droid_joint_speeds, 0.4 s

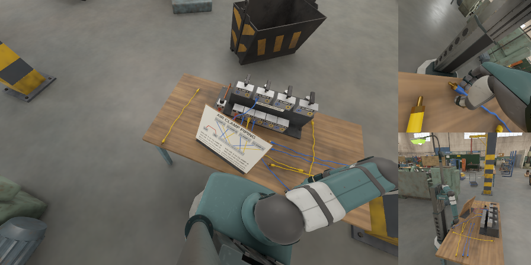R joints 47 83 78 57 171, 308 -284 835, 5 8 -100, -76 64 1, 28, tips 15 25 124, 21 68 125, 4 68 125. Torso joints 880. Base. Head 23 63. Camera -3 198 1811, 42 18 -89, 40 -92 0

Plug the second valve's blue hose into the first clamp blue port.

[0.00, 0.00, 0.00, 0.00, 0.00, 0.83, 0.000, 0.014, 0.000, 0.001, -0.014, 0.000, 0.000, -0.019, 0.000, 0.000, 0.000, 0.000, 0.000, 0.00, 0.00]
